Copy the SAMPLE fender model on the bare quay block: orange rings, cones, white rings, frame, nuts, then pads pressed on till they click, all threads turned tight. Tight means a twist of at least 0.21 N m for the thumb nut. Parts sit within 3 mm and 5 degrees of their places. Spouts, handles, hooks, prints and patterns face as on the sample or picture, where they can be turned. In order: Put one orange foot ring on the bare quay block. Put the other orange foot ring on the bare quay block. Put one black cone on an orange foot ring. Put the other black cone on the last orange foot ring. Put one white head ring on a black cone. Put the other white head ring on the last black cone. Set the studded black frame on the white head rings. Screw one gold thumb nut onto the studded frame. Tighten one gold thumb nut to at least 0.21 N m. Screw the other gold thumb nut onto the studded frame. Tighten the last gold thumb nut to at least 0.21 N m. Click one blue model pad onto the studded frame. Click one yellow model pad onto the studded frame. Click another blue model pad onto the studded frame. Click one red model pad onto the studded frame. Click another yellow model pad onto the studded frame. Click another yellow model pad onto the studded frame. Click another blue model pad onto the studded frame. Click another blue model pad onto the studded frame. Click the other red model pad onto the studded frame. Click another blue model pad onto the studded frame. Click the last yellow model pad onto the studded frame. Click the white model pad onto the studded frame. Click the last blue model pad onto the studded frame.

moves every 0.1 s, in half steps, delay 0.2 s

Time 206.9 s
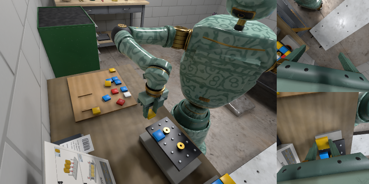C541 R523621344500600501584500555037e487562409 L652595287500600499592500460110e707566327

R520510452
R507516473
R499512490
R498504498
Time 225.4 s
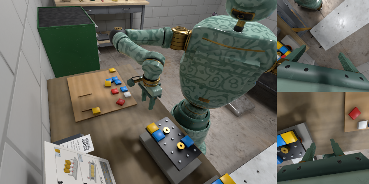C541 R512627377500600500451501587050e479572437 L652595287500600500592500460110e707567327

R426520586502504500500
R426520584502504500500
R424520584500504500500
R426520584500504502500
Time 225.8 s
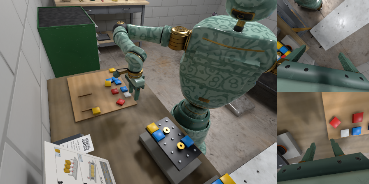C541 R496631395501600500454501589050e481573462 L652595287500600500592500460110e707567327

R426522584500504502500
R428524580502504500500
R435528573502504500500
R445530560
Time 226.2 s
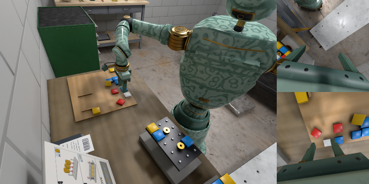C541 R482636411500600500456500590050e489570481 L652595287500600500592500460110e707567327

R463530540
R481524522
R493514509
hold
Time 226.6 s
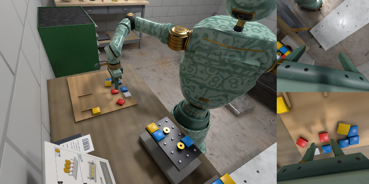C541 R474642420500600500457500590050e492569487 L652595287500600500592500460110e707567327

hold
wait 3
R500500498
hold
hold
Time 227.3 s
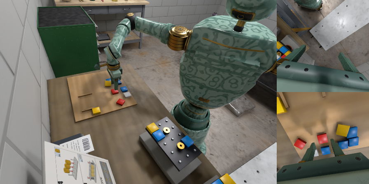C541 R474643420500600500457500590050e492569487 L652595287500600499592500460110e707567327

hold
R502512500
R504526500
R502534500
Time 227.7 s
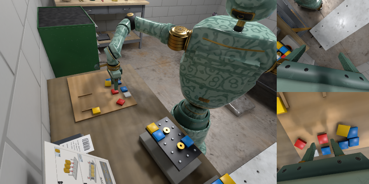C541 R474644420500600500457500590050e492569486 L652595287500600499592500460110e707567327

R502536500
R502530500
R502524502
R500514500
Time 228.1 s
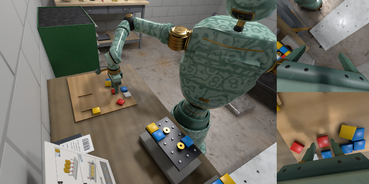C541 R474651420500600500457500590050e491570484 L652595287500600499592500460110e707567327

R500504500
hold
R500498502500500500460
R500498500500500500460
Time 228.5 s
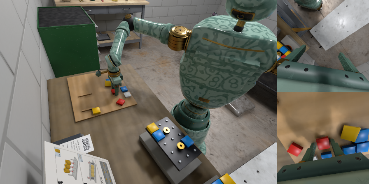C541 R474653420500600500457500590050e490570484 L652595287500600499592500460110e707567327

R500498500500500500460
R500500500500500500490
R500500502500500500490
R500500502500500500490
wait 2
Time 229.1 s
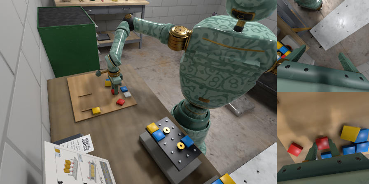C541 R474653420500600500457500590037e490570484 L652595287500600500592500460110e707567327

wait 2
R502484500e505508511
R502466498e508506515
R507446493e505496509
R516436482500500500500
R531434457
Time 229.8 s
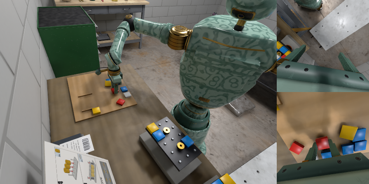C541 R474648420500600500457500590037e491570486 L652595287500600499592500460110e707567327

R548442435500498500500
R555454422500496500500
R560464416500496498500
R562472416500496498500
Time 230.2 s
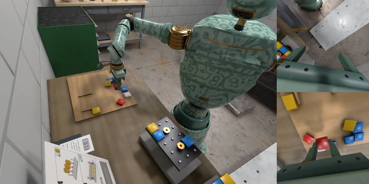C541 R482635409499600500456500590037e487570478 L652595287500600499592500460110e707566327

R562478414500496500500
R562480414500496500500
R562480414500496500500
R562480414498496500500
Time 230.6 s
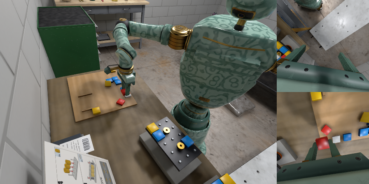C541 R495629390500600500454500589037e480572458 L652595287500600499592500460110e707566327

R562478414498496500500e496494393
R562478414498496500500
R562480414500496500500
R562480416500496500500
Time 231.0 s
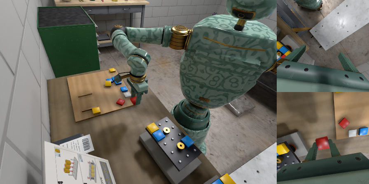C541 R509625369500600500451500587037e479572434 L652595287500600499592500460110e707566327

R562480416498496500500
R562480416498496500500
R562480414498496500500
R562480414498496500500
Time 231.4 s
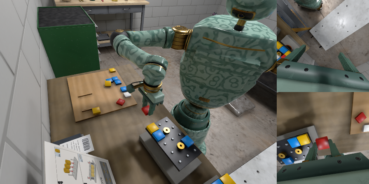C541 R521621353500600500449499586037e485570411 L652595287500600499592500460110e707566327

R562484414498496500500
R562490414498496500500
R560496416498496500500
R553508427
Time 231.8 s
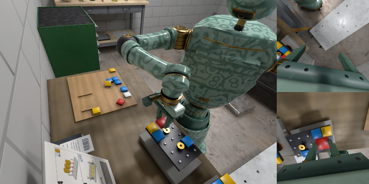C541 R536618332500600501446499584037e497567392 L652595287500600499592500460110e707566327

R541522442
R524530464
R510530485
R500518498
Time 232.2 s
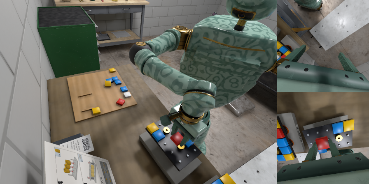C541 R545620320499600501445499584037e509570381 L652595287500600499592500460110e707566327

R498506502
hold
hold
hold
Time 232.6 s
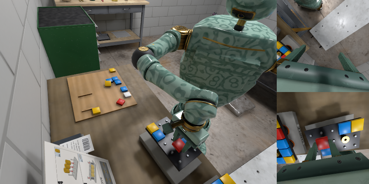C541 R545624319499600500445500584037e509572381 L652595287500600500592500460110e707566327

hold
hold
R500498502
hold
R500498502
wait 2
R487502492
R476506485
R476512485
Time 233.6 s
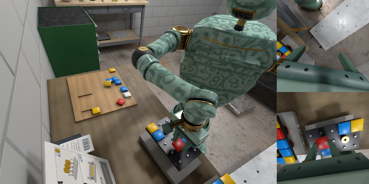C541 R544624318499600500445500584037e509572381 L652595287500600500592500460110e707566327

R481518488
R491518495
R498516500
R500516500
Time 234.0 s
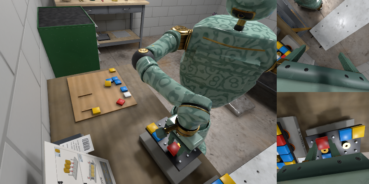C541 R540627316500600500445500583037e509574380 L652595287500600500592500460110e707566327

R500518500
R500512502
hold
hold
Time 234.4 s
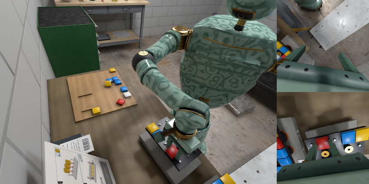C541 R540630315499600500445500584037e509576380 L652595287500600499592500460110e707566327

hold
R500510500
R500518502
R500524502
R500528502
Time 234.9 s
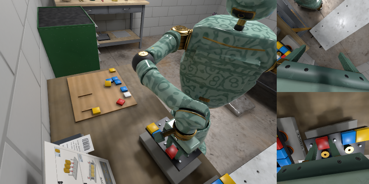C541 R540631315499600499445500584037e509577381 L652595287500600499592500460110e707566327

R500528502
hold
hold
R500514502
R500504502
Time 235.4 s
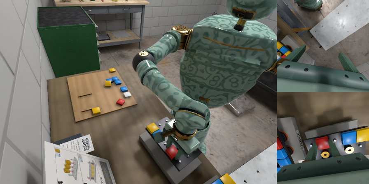C541 R540631315499600500445500584037e510577380 L652595287500600499592500460110e707567327

R500498502
R500496502
hold
hold
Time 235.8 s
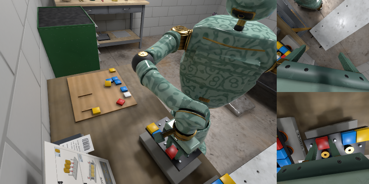C541 R540631315499600500445500584037e509577381 L652595287500600500592500460110e707566327

hold
R500496502500500498510
R500498502500500498509
hold
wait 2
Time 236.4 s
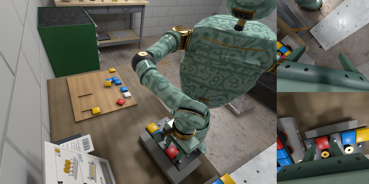C541 R540630316500600500445500584046e509577381 L652595287500600499592500460110e707566327

hold
hold
R502484502
R500468504
R492452517
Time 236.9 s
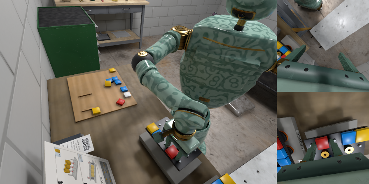C541 R540629316500600500445500584046e509576381 L652595287500600500592500460110e707566327

R482446538
R468456565
R458476586500502502504
R453494597
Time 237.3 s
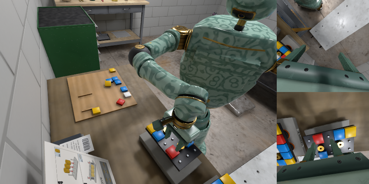C541 R536619323500600499445501584046e502570387 L652595287500600500592500460110e707566327

R450504601502502500500
R452512601
R453516599502502498500
R453516599502504498500
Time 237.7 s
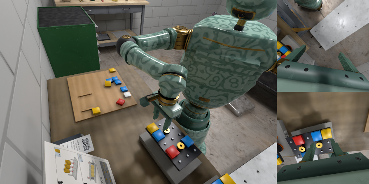C541 R525620346500600499446501584050e488570405 L652595287500600500592500460110e707566327

R453518599
R453518599502502500500
R453518599502504500500
R453518599
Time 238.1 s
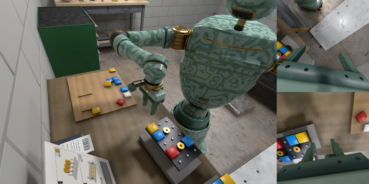C541 R516623365500600499448501585050e480572427 L652595287500600500592500460110e707566327

R453518599502502500500
R451518599502502500500
R453516599502504500500
R453516599
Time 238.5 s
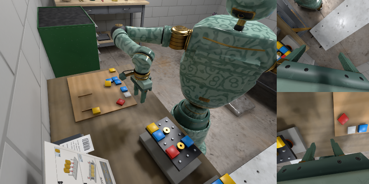C541 R505627388500600500450500587050e479573452 L652595287500600500592500460110e707566327

R453518599500502500500
R453518597500502500500
R453516597502504500500e553490603
R455516598e560496595
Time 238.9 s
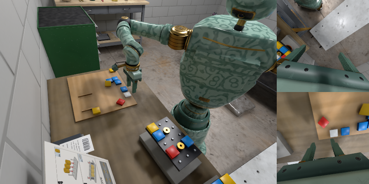C541 R496631407500600499451501587050e487569478 L652595287500600500592500460110e707566327

R453516597500502500500e566498590
R453516597500504500500e568498578
R453516597e567500568
R455516598e564504558
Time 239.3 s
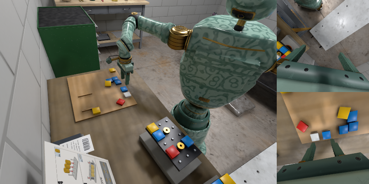C541 R485635430501600499454501589050e501569497 L652595287500600500592500460110e707566327

R453516595502502500500e561508551
R453516595500504502500e556514539
R453516595e551514532
R453514597502502500500e541518525
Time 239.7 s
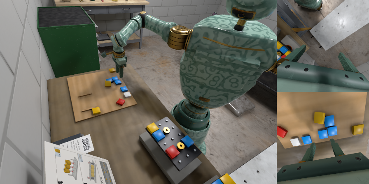C541 R475638451500600499456501590050e514571508 L652595287500600500592500460110e707567327

R455514596502502500500
R460514586
R464512572
R474508551
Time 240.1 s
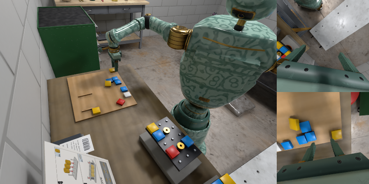C541 R467641469500600500457501590050e522574513 L652595287500600499592500460110e707566327

R482504534
R492502517
hold
hold
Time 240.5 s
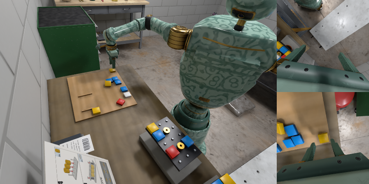C541 R463643477500600500456500590050e523575513 L652595287500600499592500460110e707566327

hold
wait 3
R498498498
hold
hold
